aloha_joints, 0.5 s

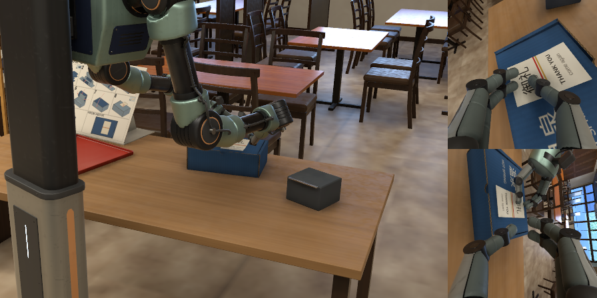R joints 6 5 84 64 -62 -56, 567 -101 164, 48 74 -46, 49 20 85, 15, tips 0 -17 145, 12 16 146, -12 15 146. L joints 30 -5 47 47 -60 -19, 636 27 102, 33 -69 -64, -93 -11 -36, 14, tips 0 17 146, 12 -14 147, -12 -14 147. Torso joints 866. Base. Camera -817 -1182 715, 71 62 -33, 66 -75 3
[0.521, -0.086, 0.823, 0.816, -1.040, -0.331, 0.11, 0.000, 0.017, 0.146, 0.012, -0.014, 0.147, -0.012, -0.014, 0.147, 0.113, 0.095, 1.465, 1.109, -1.078, -0.973, 0.12, 0.000, -0.017, 0.145, 0.012, 0.016, 0.146, -0.012, 0.015, 0.146, 0.866, 0.000, 0.000, 0.000]

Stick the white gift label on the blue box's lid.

[0.349, -0.132, 1.113, 0.718, -1.114, -0.233, 0.10, 0.000, 0.015, 0.146, 0.012, -0.014, 0.147, -0.012, -0.014, 0.147, 0.113, 0.094, 1.465, 1.110, -1.077, -0.975, 0.12, 0.000, -0.017, 0.145, 0.012, 0.016, 0.146, -0.012, 0.016, 0.146, 0.866, 0.000, 0.000, 0.000]
